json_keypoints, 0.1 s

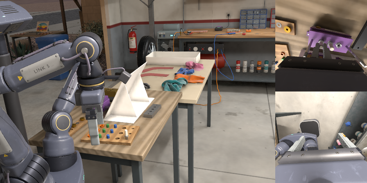R 320 -306 378, 0 0 -100, 0 -100 0, 110. L 164 713 121, 0 0 -100, 26 97 0, 13. Base. Camera 432 -1011 723, 0 94 -33, 100 -3 -6
{"right": {"points": [320.3, -306.5, 498.3, 320.3, -241.4, 378.4, 320.2, -371.4, 378.3]}, "left": {"points": [163.8, 713.3, 241.2, 167.8, 729.0, 121.2, 159.3, 697.5, 121.3]}, "base": [0.0, 0.0, 0.000]}

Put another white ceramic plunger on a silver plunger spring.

{"right": {"points": [320.4, -306.2, 498.3, 320.4, -241.2, 378.3, 320.3, -371.2, 378.3]}, "left": {"points": [164.0, 713.6, 240.9, 169.6, 735.1, 120.9, 158.0, 691.9, 120.9]}}
